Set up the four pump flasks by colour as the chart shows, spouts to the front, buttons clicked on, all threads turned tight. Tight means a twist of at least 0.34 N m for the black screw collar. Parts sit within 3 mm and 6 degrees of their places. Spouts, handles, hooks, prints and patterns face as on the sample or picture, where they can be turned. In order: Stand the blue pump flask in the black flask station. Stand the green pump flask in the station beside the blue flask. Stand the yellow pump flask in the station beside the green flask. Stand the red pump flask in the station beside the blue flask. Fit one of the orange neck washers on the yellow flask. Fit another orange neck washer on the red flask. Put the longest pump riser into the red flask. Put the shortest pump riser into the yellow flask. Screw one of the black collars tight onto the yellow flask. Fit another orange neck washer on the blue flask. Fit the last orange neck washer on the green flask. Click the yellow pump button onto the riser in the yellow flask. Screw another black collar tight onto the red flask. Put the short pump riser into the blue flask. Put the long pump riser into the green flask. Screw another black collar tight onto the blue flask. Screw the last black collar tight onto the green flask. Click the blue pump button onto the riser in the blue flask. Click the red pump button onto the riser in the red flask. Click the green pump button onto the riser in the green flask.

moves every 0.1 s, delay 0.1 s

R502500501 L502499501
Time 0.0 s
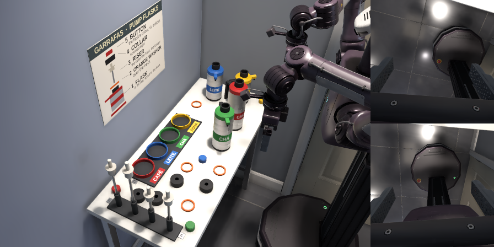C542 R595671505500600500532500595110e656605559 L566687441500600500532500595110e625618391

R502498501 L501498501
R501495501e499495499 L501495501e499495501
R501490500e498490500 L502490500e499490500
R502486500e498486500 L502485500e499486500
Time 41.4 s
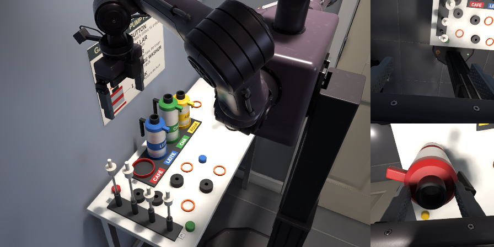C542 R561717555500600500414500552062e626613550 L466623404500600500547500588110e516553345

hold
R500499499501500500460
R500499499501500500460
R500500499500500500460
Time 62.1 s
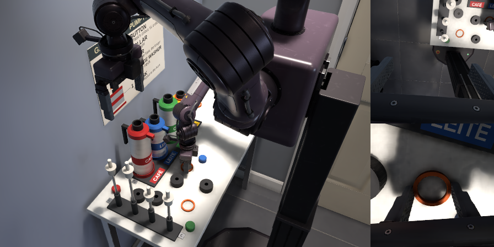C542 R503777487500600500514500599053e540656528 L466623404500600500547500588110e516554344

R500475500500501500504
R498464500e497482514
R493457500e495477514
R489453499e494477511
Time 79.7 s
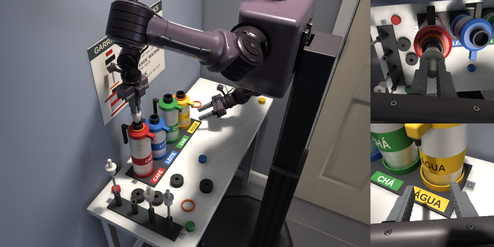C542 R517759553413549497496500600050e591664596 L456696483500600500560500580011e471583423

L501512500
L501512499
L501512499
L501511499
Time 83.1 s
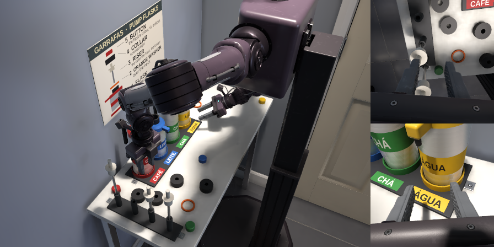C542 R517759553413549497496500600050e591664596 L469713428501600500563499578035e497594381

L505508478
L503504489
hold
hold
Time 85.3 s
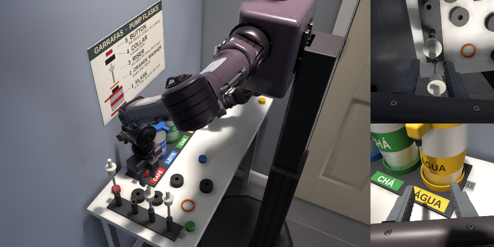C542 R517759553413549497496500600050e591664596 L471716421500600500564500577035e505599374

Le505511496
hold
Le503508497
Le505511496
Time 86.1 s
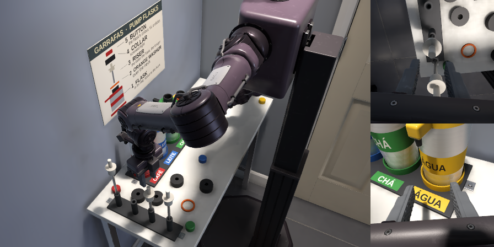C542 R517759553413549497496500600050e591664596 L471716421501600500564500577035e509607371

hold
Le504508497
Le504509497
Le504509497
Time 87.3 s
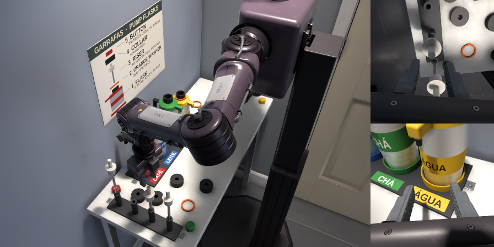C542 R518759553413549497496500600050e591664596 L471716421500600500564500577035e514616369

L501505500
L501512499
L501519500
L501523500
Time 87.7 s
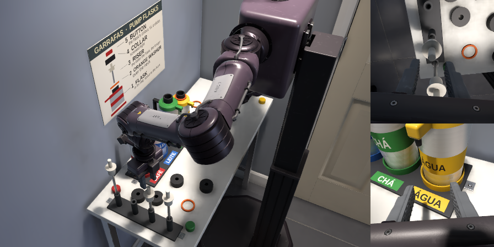C542 R518759553413549497496500600050e591664596 L471720421500600500564500577035e512616370

L501521500
L501517500
L501514501
L502510501
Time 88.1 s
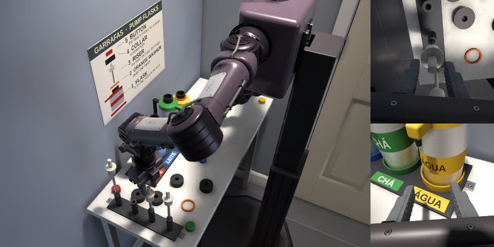C542 R517759553413549497496500600050e591664596 L471730421501600500564500577035e507616372

L501505500
hold
hold
L502499500500500501464
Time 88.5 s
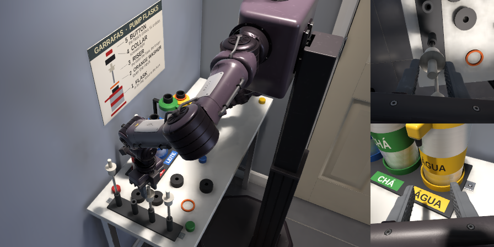C542 R517759553413549497496500600050e591664596 L471732421500600500564500577035e505616373

hold
hold
hold
hold
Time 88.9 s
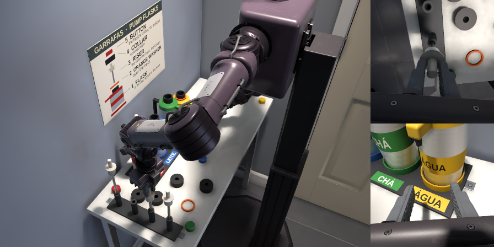C542 R518759553413549497496500600050e591664596 L471732421500600500564500577013e505616373

hold
L501497501
L501490501
L501481500
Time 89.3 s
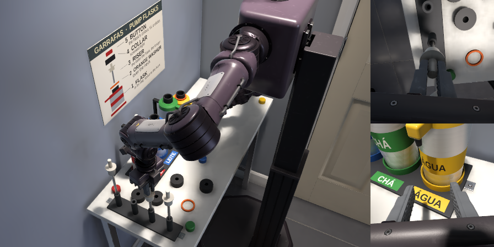C542 R517759553413549497496500600050e591664596 L471731421500600500564500577012e506616372

L501471500
L502466501
L502468503500501500500
L502472507
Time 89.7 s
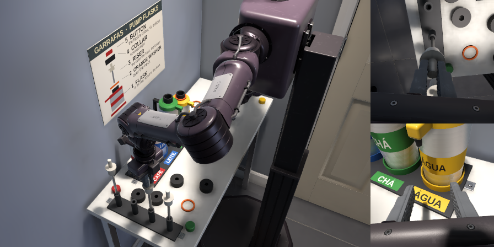C542 R518759553413549497496500600050e591664596 L471718421499600500564500577012e512616370

L503480521501504500500
L504486535501506499500
L505487544500505500500
L507486548500505500500
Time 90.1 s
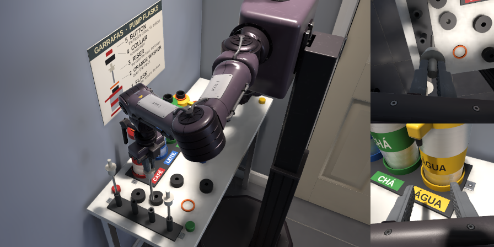C542 R518759553413549497496500600050e591664596 L472710432500600500569500573012e508615371

L509485549500504500500
L511484547500503500500
L512482546500503500500e458494534
Re499499499 L513481546500503500500e460490538
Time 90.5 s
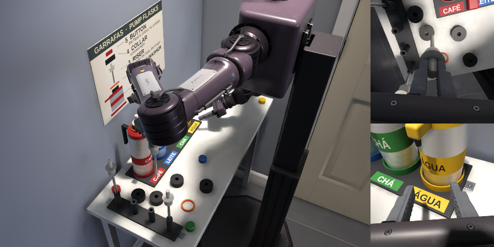C542 R517759553413549497496500600050e591664596 L475704453500600500573500569012e491616382

L513480546501503500500e464483543
L513478544e469475545
R501499501 L513476543500502500500e473466549
L514475543e480460552
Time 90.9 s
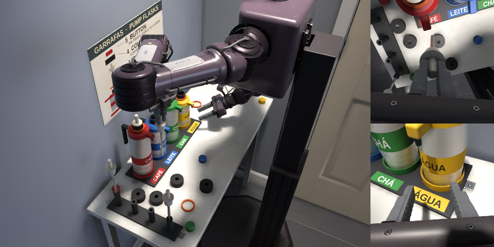C542 R517759553413549497496500600050e591664596 L480695473500600500575500566012e475608400

L514475542500501500500e488458551
L514475541500501500500e493468547
L513475542e495478544
L512477543501501499500e500477544
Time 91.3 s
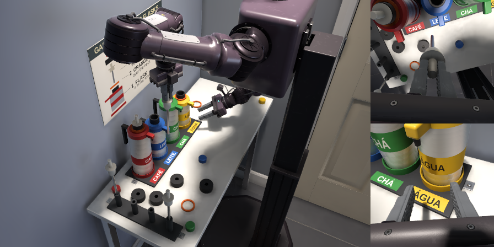C542 R518759553413549497496500600050e591664596 L485685489499600500576501565012e468591422

L512479544e505475545
L511481545500501500500e506481544
L510485546e507490545
L509489547e508495545
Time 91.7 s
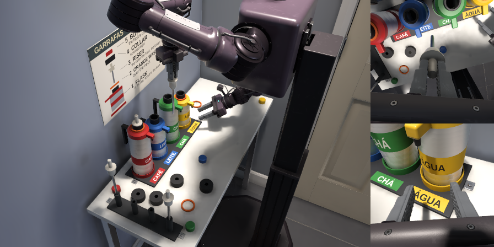C542 R518759553413549497496500600050e591664596 L491675512500600500577500564012e470582442

L508495548e509499546
L508501548e511502546
L507507547e513506545
L506511546e515510544
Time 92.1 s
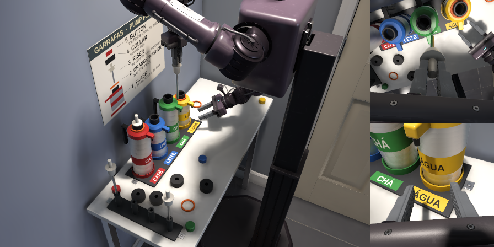C542 R518759554413549497496500600050e591664596 L494674534500600499577500564012e474580463

L505513545e518513543
L505513543
L504510533
L503506521
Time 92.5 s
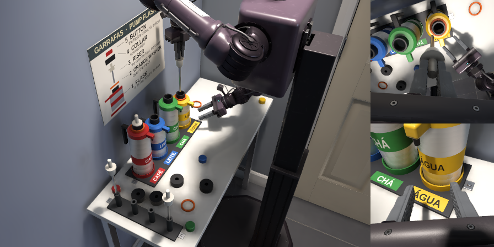C542 R518759554413549497496500600050e591664596 L496680554500600499577500563012e482586482

L501503509
hold
hold
L500499498501500500500
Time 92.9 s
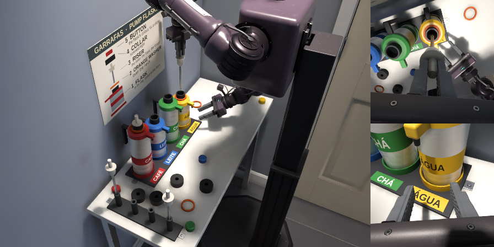C542 R518759553413549497496500600050e591664596 L497681558500600500577500564012e485588488

L501499499
hold
hold
hold
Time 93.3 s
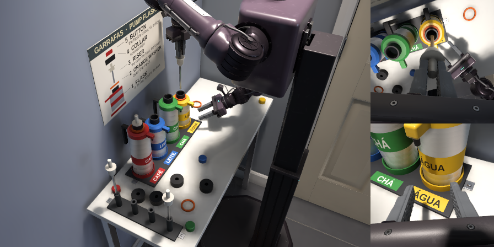C542 R518759554413549497496500600050e591664596 L497681558500600500577500564012e485588487

L500499496
L499499495
hold
hold
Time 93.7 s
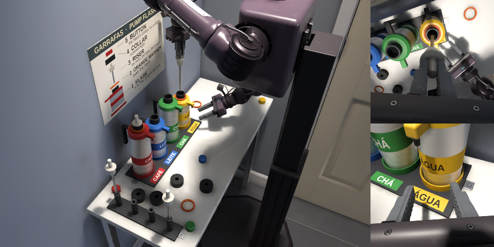C542 R518759554413549497496500600050e591664596 L496681558500600500577500564012e484588487

hold
L501508498
L501518498
L501530498
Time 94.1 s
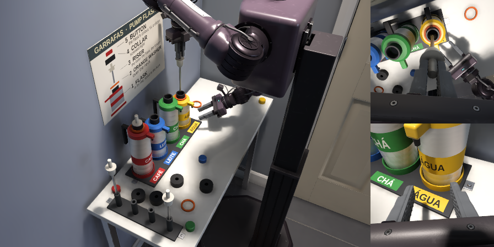C542 R518759554413549497496500600050e591664596 L496684557500600500577500564012e484589487

L501540499
L500546499e497538510
L500546499e498541509
L501544498500501500500e499539506
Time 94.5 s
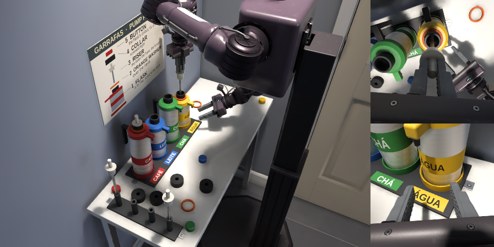C542 R518759554413549497496500600050e591664596 L496702558500600500577500564012e483600490

L501541498
L500531498
L500520498e502519503
L501513498e501518501
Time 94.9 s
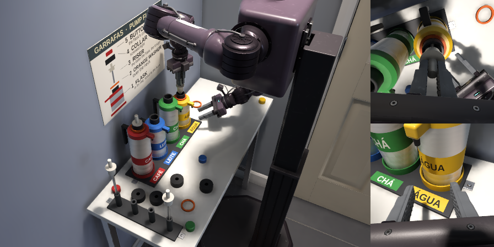C542 R518759554413549497496500600050e591664596 L496718558500600500578500563012e483614492

L501511498
L500511498
L500512498
L500511498
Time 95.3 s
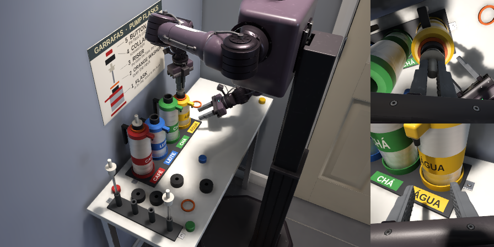C542 R518759554413549497496500600050e591664596 L496724558500600500578500563012e484620492

L500509499
L500505499
hold
hold
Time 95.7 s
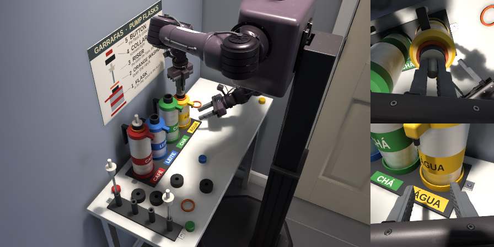C542 R518759553413549497496500600050e591664596 L496727558500600500578500563012e485623493

L501499498500500500515
hold
hold
hold
hold
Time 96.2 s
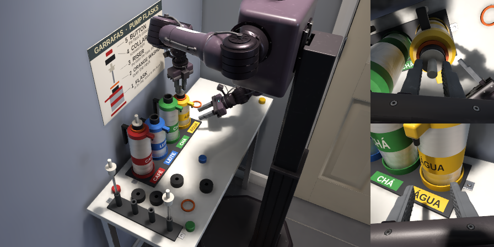C542 R518759554413549497496500600050e591664596 L496727558500600500578500563027e485623493

L500499498
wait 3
L501490498
L500480498500500500540
L498473494500499500540
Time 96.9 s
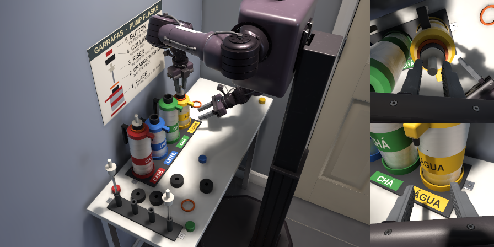C542 R518759554413549497496500600050e591664596 L496724558500600500578500563027e484622493

L495470486500500500540
L490473474500500500540
L486479462500500500540e475482468
L487488454500500500531e476486463
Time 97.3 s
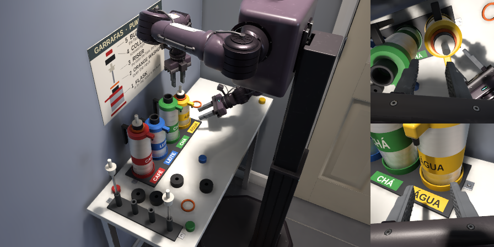C542 R518759554413549497496500600050e591664596 L493713550500600500577500563045e478615486

L489496451e478494460
L494503451e482499462
L498509452e485502463
L503515453500499500500e488505465
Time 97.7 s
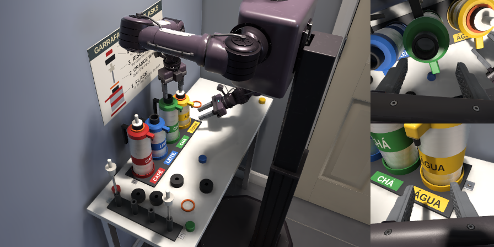C542 R518759553413549497496500600050e591664596 L489712529500600500578500563069e468611468

L507520454e491510468
L510522457500499500500e494510473
L513525458499498500500
L516527461500498500500
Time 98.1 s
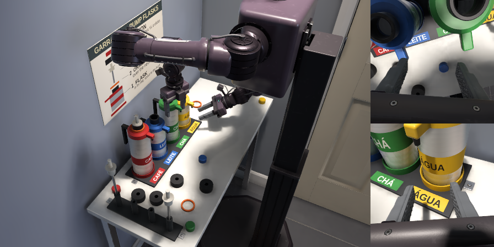C542 R518759553413549497496500600050e591664596 L492721510500600500576500564069e464614454

L518528463500498500500e499527474
L519529465500498500500e501532472
L520530466500498500500e504534471
L521530466500497500500e507532473
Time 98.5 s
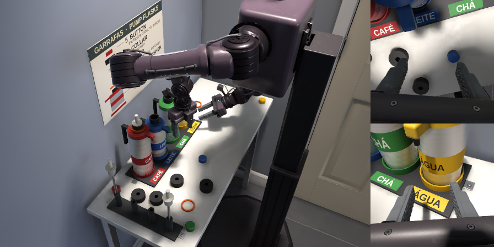C542 R518759553413549497496500600050e591664596 L500734494500600500574500567069e463625443

L522530467500496500500e510531471
L523530468500496500500e511528471
L522530467500495500500e515527469
L522530467500495500500e515522471
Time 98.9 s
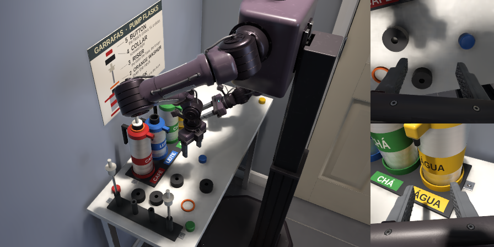C542 R518759553413549497496500600050e591664596 L509748480500600500570500571069e467639430

L522530467500495500500e516519471
L521530468501494500500e518517470
L520528469501494500500e517514473
L515521475500496500500e515510479
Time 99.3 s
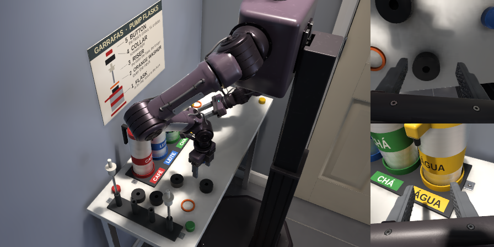C542 R518759553413549497496500600050e591664596 L519761465500600500564500577069e475648417

L511513484500497500500
L506507492
hold
hold
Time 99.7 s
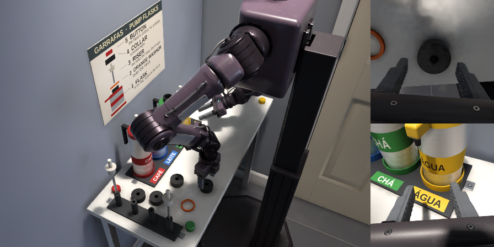C542 R518759553413549497496500600050e590664596 L523767459500600500561500579069e480651411

hold
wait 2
L501500501
hold
hold
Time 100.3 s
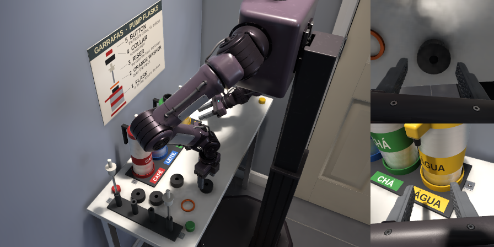C542 R518759553413549497496500600050e591664596 L523767459500600500561500579069e479651411

hold
L500505501
L500510502
R500500500 L500513501
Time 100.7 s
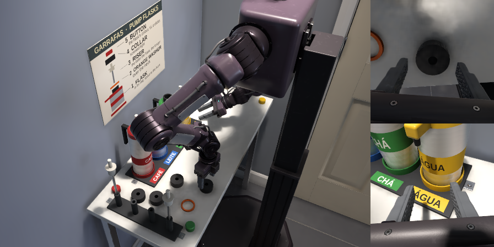C542 R518759553413549497496500600050e591664596 L523768460500600500561500579069e480652412

L501514500
R500499500 L501513499
L501510499
L501505500
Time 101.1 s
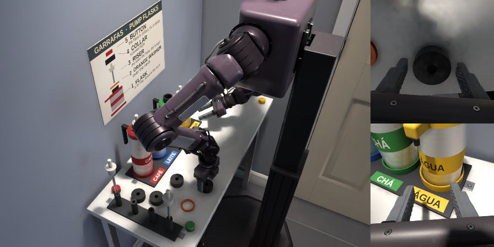C542 R517759554413549497496500600050e590664596 L522774460500600500561500579069e481655414

hold
hold
L500500499500500500460
L500500499500500500460
L501499499500500501460
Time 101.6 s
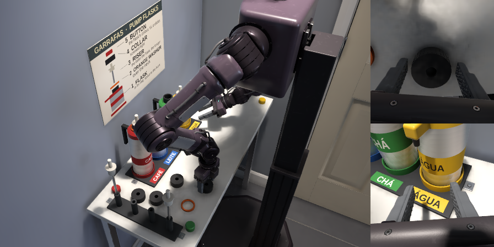C542 R517759554413549497496500600050e590664596 L522775460500600500561500579069e481656415

hold
L501500499500500500460
L501500500500500500490
R500499499 L500498500500500500490
